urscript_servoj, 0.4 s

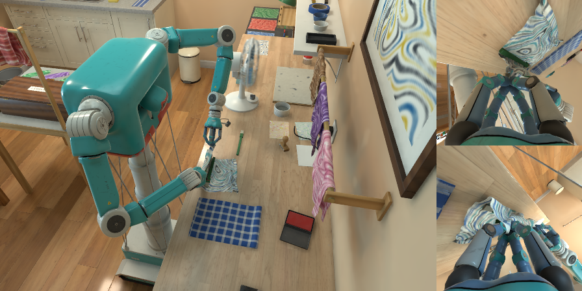R joints 13 32 -43 110 63 -62 -46, 308 -60 989, -1 71 -70, 0 70 71, 0, tips 0 -8 125, 7 0 126, 0 4 127, -6 0 128. L joints 76 53 -127 116 -58 -6 26, 303 145 992, 2 -67 -74, 100 2 1, 0, tips 0 8 122, 7 0 121, 0 -5 120, -6 0 121. Torso joints 679. Base. Camera 582 -909 2011, -16 71 -69, 98 22 -1
servoj([0.2296, 0.5562, -0.7547, 1.9262, 1.1010, -1.0764, -0.7976]) # right
rq_move(255) # right
set_thumb([0.000, -0.008, 0.125]) # right
set_index([0.007, 0.000, 0.126]) # right
set_middle([0.000, 0.004, 0.127]) # right
set_ring([-0.006, 0.000, 0.128]) # right
servoj([1.3245, 0.9318, -2.2235, 2.0269, -1.0119, -0.1011, 0.4466]) # left
rq_move(255) # left
set_thumb([0.000, 0.008, 0.122]) # left
set_index([0.007, 0.000, 0.121]) # left
set_middle([0.000, -0.005, 0.120]) # left
set_ring([-0.006, 0.000, 0.121]) # left
set_torso([0.679])
set_base([0.000, 0.000, 0.0000])

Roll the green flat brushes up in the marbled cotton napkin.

servoj([0.2264, 0.5638, -0.8047, 1.9916, 0.9484, -1.0912, -0.7694]) # right
set_thumb([0.000, 0.008, 0.116]) # right
set_index([-0.016, 0.000, 0.112]) # right
set_middle([0.000, -0.020, 0.112]) # right
set_ring([0.020, 0.000, 0.113]) # right
servoj([1.4146, 0.8569, -2.3597, 2.0575, -0.9603, -0.2440, 0.3849]) # left
set_thumb([0.000, -0.001, 0.117]) # left
set_index([-0.005, 0.000, 0.114]) # left
set_middle([0.000, 0.004, 0.115]) # left
set_ring([0.005, 0.000, 0.114]) # left
set_base([0.000, 0.000, -0.0001])
